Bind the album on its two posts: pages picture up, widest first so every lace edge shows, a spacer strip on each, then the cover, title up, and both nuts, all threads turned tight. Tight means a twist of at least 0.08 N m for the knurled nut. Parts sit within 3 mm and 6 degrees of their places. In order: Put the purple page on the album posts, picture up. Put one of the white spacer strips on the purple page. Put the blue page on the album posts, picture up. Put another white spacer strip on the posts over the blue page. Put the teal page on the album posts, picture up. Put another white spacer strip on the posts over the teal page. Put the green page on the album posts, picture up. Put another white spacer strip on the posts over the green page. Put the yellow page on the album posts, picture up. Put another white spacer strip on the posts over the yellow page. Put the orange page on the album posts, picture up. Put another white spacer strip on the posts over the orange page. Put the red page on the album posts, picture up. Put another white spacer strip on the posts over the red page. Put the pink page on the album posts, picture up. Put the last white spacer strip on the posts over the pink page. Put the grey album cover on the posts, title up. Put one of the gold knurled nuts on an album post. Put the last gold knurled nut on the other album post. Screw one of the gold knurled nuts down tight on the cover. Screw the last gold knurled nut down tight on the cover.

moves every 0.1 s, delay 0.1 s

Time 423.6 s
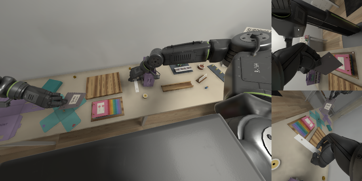C561 R499622332496599515402499481008t515525591i515553592m505538553r492536547l482535543e591554312 L419599288535586538419508558000t513466604i520457606m506455605r492465548l482466544e371555216 E488560

B493550500
B491556500
B490560500
B490562501
B490564501
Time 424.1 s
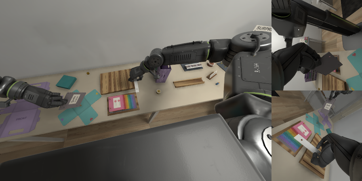C561 R500622333497599515402500481008t515525591i515553592m505538553r492536547l482535543e593554313 L419599288535586538419508558000t513466604i520457606m505456605r492465547l482465543e374555217 E488560

B490564500
B490562500
B491558500
B492553500
B493547500
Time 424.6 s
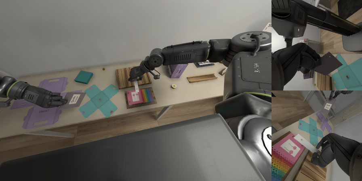C561 R500622333497599515402500481008t515525591i515553592m505538553r492536547l482535543e594554314 L420600289536585538419508558000t513466604i520457606m505456605r492465547l482465543e375555218 E488560

B494539501
B495530500
B497520500
B499510500
hold
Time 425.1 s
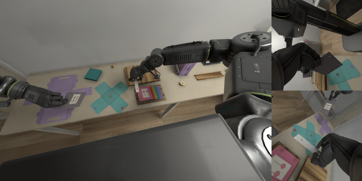C561 R501622333497599515402500481008t515525591i515553592m505538553r492536547l482535543e593554313 L420600289536585538419508558000t513466604i520457606m505456605r492465547l482465543e373555217 E488560

hold
hold
hold
hold
hold
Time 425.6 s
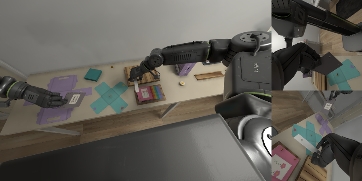C561 R500622333497599515402500481008t515525591i515553592m505538553r492536547l482535543e590554312 L419599289535586538419508558000t513466604i520457606m505456605r492465547l482465543e371555216 E488560

hold
hold
R502509501498500500500
R501520503495500499500
R501535505491500498500
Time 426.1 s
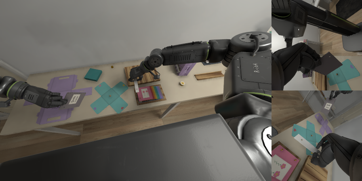C561 R500624333497599514402500480008t515525591i515553592m505538553r492536547l482535543e590554312 L419599289535586538419508558000t513466604i520457606m505456605r492465547l482465543e371555216 E488560

R501544507488500498500
R502549508487500498500
R502547507488500498500e480532505
R502539505492500498500
R502530502
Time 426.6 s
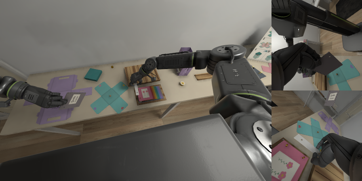C561 R500642335500600497402500480008t515525591i515553592m505538553r492536547l482535543e584566314 L419600289535586538419508558000t513466604i520457606m505456605r492465547l482465543e371555216 E488560

R501518500
R501508499500500500500
hold
hold
hold
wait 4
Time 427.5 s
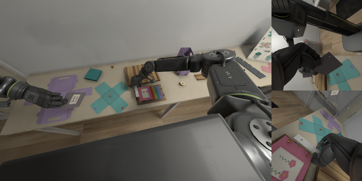C561 R500648336501600495402500480008t515525591i515553592m505538553r492536547l482535543e581571315 L419600289535586538419508558000t513466604i520457606m505456605r492465547l482465543e371555216 E488560

R504500496
R507501493499499500500
R510502490499498500500
R511502489
R511502489499498499500
R510503489499498499500
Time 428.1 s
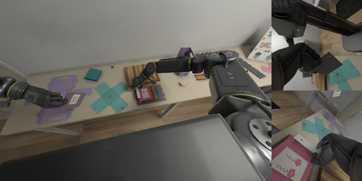C561 R503649333501600494402500479008t515525591i515553592m505538553r492536547l482535543e584571314 L419600289535586538419508558000t513466604i520457606m505456605r492465547l482465543e371555216 E488560

R508504492
R506504494
R503503496
R501503498
hold
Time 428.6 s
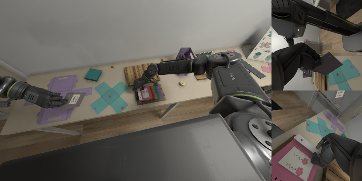C561 R506650330502600493403501477008t515525591i515553592m505538553r492536547l482535543e586572313 L419600289535586538419508558000t513466604i520457606m505456605r492465547l482465543e371555216 E488560

R500501499
R500501499 Lt502486495m500505498r500499500
hold
hold
R501500500
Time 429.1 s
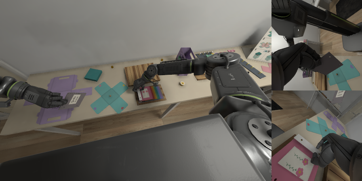C561 R505651330502600493403501477008t515525591i515553592m505538553r492536547l482535543e585572313 L419600289535586538419508558000t513466604i520457606m506455605r492464547l482465543e371555216 E488560

R501501500
Lm499506497
R501501499
R501501499
R501502499
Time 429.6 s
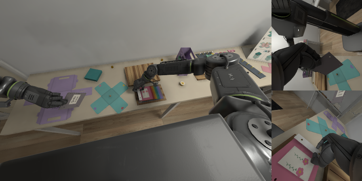C561 R505651331502600493403501477008t515525591i515553592m505538553r492536547l482535543e585572313 L419600289535586538419508558000t513466604i520457606m505455605r492464547l482465543e371555216 E488560

hold
hold
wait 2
Rt500507497
Rt500503499i500497499
Rt500499500i500501500
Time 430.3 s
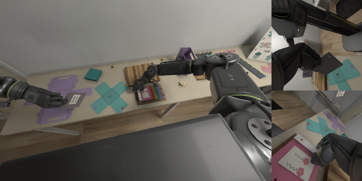C561 R505652330502600493403501477008t515525591i515553592m505538553r492536547l482535543e585573313 L419600289535586538419508558000t513466604i520457606m505455605r492464547l482465543e371555216 E488560

hold
Rt500498500i500503500
Rt499495500i499506500m500499502r500500501l500500501
Ri499506500m500499506r500497503l500499503
Rm500498506r500498505l500499502
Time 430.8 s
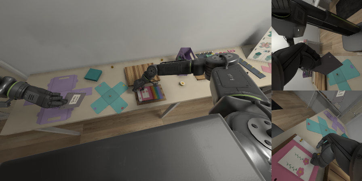C561 R505652330502600493403501477012t514523591i515556592m505538553r492536547l482535543e585573313 L419600289535586538419508558000t513466604i520457606m505455605r492464547l482465543e371555216 E488560

Rm500499506r500499503l501498504
Rm500500504r500500502l500500503
Rr500501503
Rm500501502l500500502
Rr500501503
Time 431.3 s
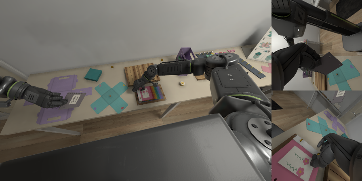C561 R505652330502600493403501477016t514519591i514560592m505536561r492534552l482534548e585573313 L419600289535586538419508558000t513466604i520457606m505455605r492464547l482465543e371555216 E488560

R501498499r500500502l501499502
R501495499
R500489500r500499501
R499485500e501490502
R495484505e497490504
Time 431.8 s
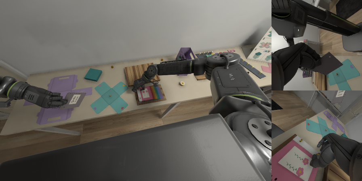C561 R506651330502600493403501477017t513519591i514560592m505537562r492534555l482533550e585572313 L419600289535586538419508558000t513466604i520457606m505455605r492464547l482465543e371555216 E488560

R490485511501502501500e492492506
R487488515
R487492514501503501500
R491496509
hold
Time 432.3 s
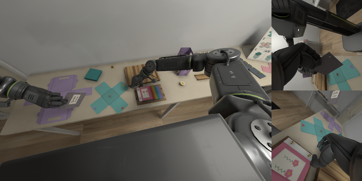C561 R502645335501600494402500479017t513519591i514560592m505537562r492534556l482533550e583569315 L419600289535586538419508558000t513466604i520457606m505455605r492464547l482465543e371555216 E488560

hold
R501499500
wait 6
Ri500501501
Rt501496505i500505507m499500507r500500502
Rt501487512i501516513m499507525r500498515l501498508
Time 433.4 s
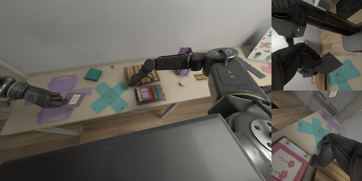C561 R500645336501600494402500480017t513519591i514560592m505537562r492534556l482533550e582569315 L419600289535586538419508558000t513466604i520457606m505455605r492464547l482465543e371555216 E488560

Rt501477513i501524511m498530539r498517539l500504527
Rt501476507i503522505m499550534r497547544l496528540
Rt498482501m499546518r497552531l494553528
Rt498491499i503505499m499526505r500542509l495548511
Rm500511500r501517499l496530496
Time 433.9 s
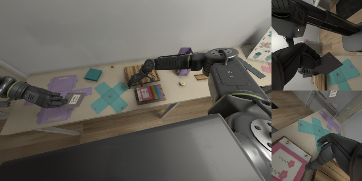C561 R500645336501600494402500480081t514492604i516588604m503584605r489577604l479568592e582569315 L419600289535586538419508558000t513466604i520457606m505455605r492464547l482465543e371555216 E488560

Rm500504500r501509498l499512495
Rr500504499
Ri500499501m500500499r500501500
R502495499500501501500t500506501i500490501m500494500r500493500l500497502 L507499500498500500500
R504488498499502501500t500511501i500484501m500488500r500488500l500492504 L517499501495500501500
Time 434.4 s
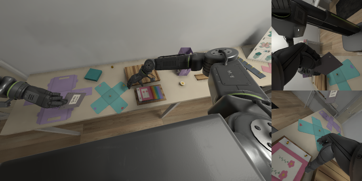C561 R500645336501600494402500480081t513490603i518589604m503589605r490589602l477588586e582569315 L419600289535586538419508558000t513466604i520457606m505455605r492464547l482465543e371555216 E488560

R508482497497506504500t500512501i500487500m500488500r500489500l500492504 L531499503490499502500
R512479496493510507500t500513500i500490500m500488500r500488500l500492503 L545498504485499503500
R515479495490514510500t500512500i500489500m500488500r500488500l500492502 L556498506482499503500
R518478494488515512500t500512500i500487500m500488500r500488500l500489502 L563498506481499503500
R519477494487516513500t500512500i500488500m500488500r500488500l500486501 L566498506482499502500
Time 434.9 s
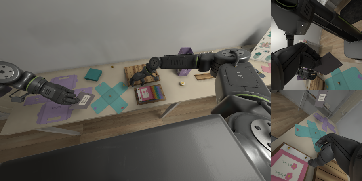C561 R504638335492599487401491493049t513508605i518568605m503571605r490570602l477575591e589568312 L434600290532592522418516555000t513466604i520457606m505455605r492464547l482465543e371559227 E488560

R519476494487516513500t500511500i500488500m500488500r500488500l500486500 L567498506484498502500e513516561
R518476494486516513500t500510500i500495500m500488500r500489500l500488500 L567498505487498501500e517512560
R518475494485515513500t500509500i500495500m500495500r500495500l500495500 L567499505490498500500
R519475495483514512500t500503500m500496500r500497500l501496500 L567499504494498499500
R519474495482513512500i500499500m500499500e521497480 L567499504497498498500
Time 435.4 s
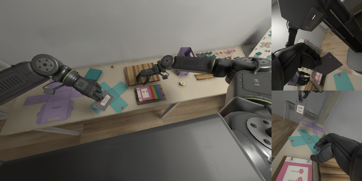C561 R510627332470591473405474518020t513523605i518555605m503556605r490555602l476558592e601569302 L461599292529596503416524549000t513466604i520457606m505455605r492464547l482465543e376565251 E488560

R519474495481512511500t500504499i500496499m500497499 L566499504501498497500
R518473494480512511500t500502500i500499500m500499500l500499500 L566499504504498496500
R518473494479510509500t500505499i500497500m500498500e516500481 L566499503507498495500e533506543
R518473493478509508500t500500501i500502500m500500501e514501481 L566499503510498494500e534504541
R518473493477508506500t500499500e513501482 L562499502511498494500e535501537
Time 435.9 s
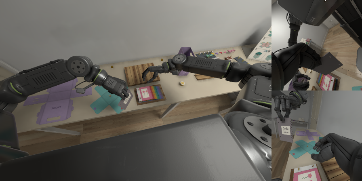C561 R517616330451575456415469542014t513526604i518552605m503553605r490554602l477556592e609568294 L489599294533594506416526548000t513466604i520457606m505455605r492464547l482465543e388569272 E488560

R518474491477508504500i500502500m500501500 L557500502512499494500e534500533
R517475490476507503500 L547500501511499494500
R517476488476506502500 L536500500509499495500
R516478485476506501500 L523499500506499496500
R515482481476505499500
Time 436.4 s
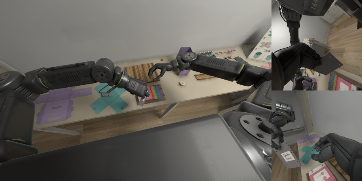C561 R524605325442555440422482559017t513525604i518554605m503554605r490554602l477556592e615566286 L510599295539590520417525550000t513466604i520457606m505455605r492464547l482465543e401569285 E488560

R510489477478505499500 L504499500502500499500
R503498474482504498500
R495505474487503499500
R489508476 L499500499
R489507482
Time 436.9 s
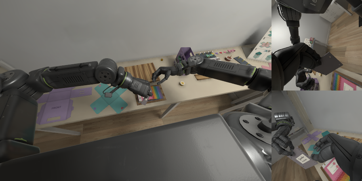C561 R527602316438539431426500567017t513525604i518554605m503554605r490554602l477556592e619563280 L512599296540589522417525551000t513466604i520457606m505455605r492464547l482465543e404569287 E488560

R492504490
hold
hold
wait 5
R498499498
L498500499
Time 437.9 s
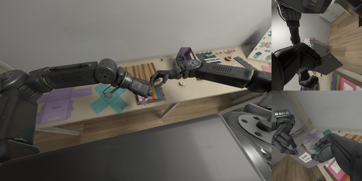C561 R524604313438537431426501567017t513525604i518554605m503554605r490554602l477556592e619564279 L512599296540589522417525551000t513466604i520457606m505455605r492464547l482465543e404569286 E488560

hold
hold
L499499498
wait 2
R495504494
R492507489501500499500
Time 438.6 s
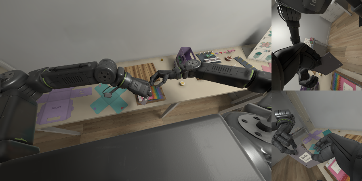C561 R524604313438538431426501567017t513525604i518554605m503554605r490554602l477556592e619564279 L511599296540589522417525551000t513466604i520457606m505455605r492464547l482465543e403569286 E488560

R489509486
R488508486
R489507486
R490506487
R493504491
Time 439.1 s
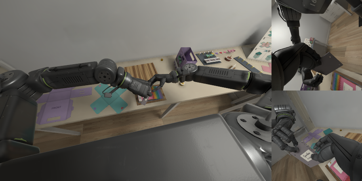C561 R520607308438538431426501567017t513525604i518554605m503554605r490554602l477556592e619565280 L511599296540589522417525551000t513466604i520457606m505455605r492464547l482465543e403569286 E488560

hold
hold
hold
Rt500505500i500497500m500497500l500501500
Rt501512497i500494498m500494497
Rt502513497i500494498m500494497
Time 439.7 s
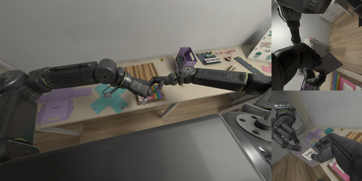C561 R519608306438539431426501567016t513525604i518553605m503554605r490554602l477556592e618566280 L511599296540589522417525551000t513466604i520457606m505455605r492464547l482465543e403569286 E488560

Rt502513496i500494498m500494497
Rt502511497i500494498m500494497
Rt502512495i500494497 Lt503486494i498508497m499506496
Rt502514493
R499499499t501514493m501495497
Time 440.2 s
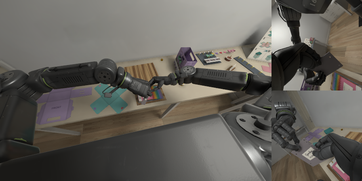C561 R519608306438539431426501567000t514536602i518547603m503548603r490554602l477557592e618566280 L511599296540589522417525551000t513466604i520456606m505456605r492464547l482465543e403569286 E488560

Rt501514492
Rt501514492 Lm500505498
Rt500514493
hold
hold
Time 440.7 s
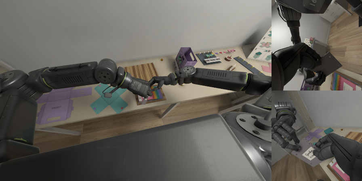C561 R519608306438539431426501567000t514538601i518548603m504549603r490554602l477557592e618566280 L511599296540589522417525551000t513466604i520456606m505456605r492464547l482465543e403569286 E488560

Lt501493498i499504499m500503499
L499498499t499500500i500501500m499500500
Lt500501500i500499500m500499500
L498496498t500501500i500498500m500498500
L495489496t500501500i500494501m500497500
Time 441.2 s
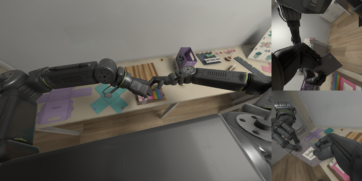C561 R519608306438539431426501567000t514538601i518548603m504549603r490554602l477557592e618566280 L511599296540589522417525551000t513469605i520456606m505455605r492464547l482465543e403569286 E488560

L489480494500499500500t501501499i500496500m500497500
L478471495498498499500t501504499i500493499m500495500r500502502l500500502
R499500499499501500500 L465469498495496498500t500504500i500492500r500501503l500501502
R500501500497503498500 L452475506491492496500t500502500i501492500r500502506l501502505
R501504502494505497500 L442487514488489495500i500496499l500501503
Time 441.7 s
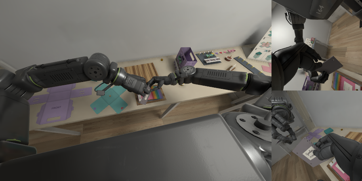C561 R519608306438538431426501567000t514538601i518549603m504548602r490554602l477557592e618566280 L505591295540589521416526548009t513472604i520452606m505450605r492465549l482465544e398566283 E488560

R503506504491508494500 L437499520487488495500i500500499r500500503e461507452
R505509506487510493500 L436509523487488497500r500500502l500500501
R506510507485512491500 L437517525488488499500r500500502l500500501
R507511508483513490500 L439522526489487502500
R507512508483514490500 L441527527491487506500l500500501
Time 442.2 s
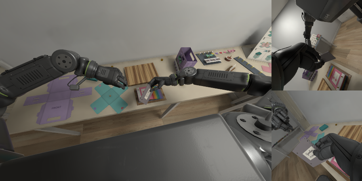C561 R520611309433534433434516574000t514538601i518549603m504548602r490554602l477557592e619565279 L482590303543590512412538529011t513473604i520448605m505449605r492466554l482467548e383568265 E488560

R507512508483514490500 L442529527492487509500l501500502
R507512508483514489500 L444530526495487512500
R507512508483514489500 L445530526497487514500e493493488
R507511509483514489500 L448528524499488515500
R508511509484514489500 L452524522500489515500
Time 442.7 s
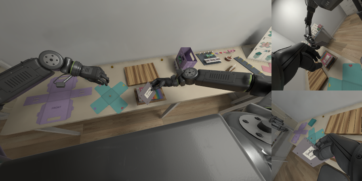C561 R523616313425528440454544577000t514538601i518549603m504548602r490554602l477557592e620563278 L458601314530595510405529509011t513473604i520449605m505449605r492466555l482467550e378568255 E488560

R508512509484515488500 L461518517500491513500
R508512509484515488500e498495505 L470512512501493511500
R508512509484515488500e498494506 L482507507
R508512509485515488500
R508513509485516487500 L497501500
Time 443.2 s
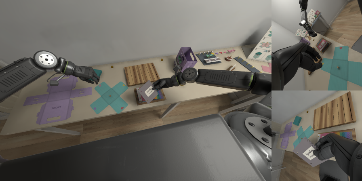C561 R526621317418528449479567571000t514538601i518549603m504548602r490554602l477557592e620562279 L442609321513598513401513497011t513473604i520449605m505449605r492466555l482467550e377566253 E488560

R508513510486516487500
R508513510486517487500
R508513510486517488500
R508513510487517488500
R508514510487517488500
